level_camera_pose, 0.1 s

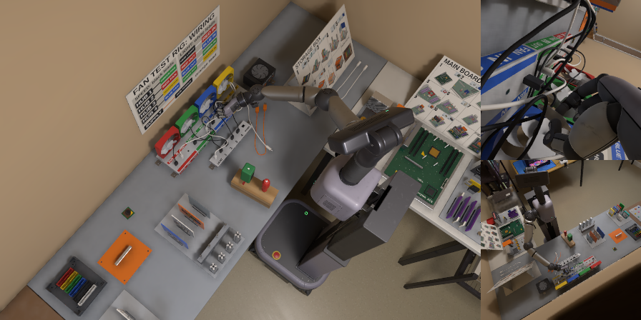R -32 1554 841, -78 53 34, -42 -4 -91, 0, tips 14 30 91, 15 48 93, 6 39 52, -8 37 46. Base. Camera 2443, 4 93 36, 100 -5 0
R492888460422553534458496409000t500500500i500500500m500500500r500500500 B500500500

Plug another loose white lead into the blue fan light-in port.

R492891462422553533458495409000t503518488i505480485
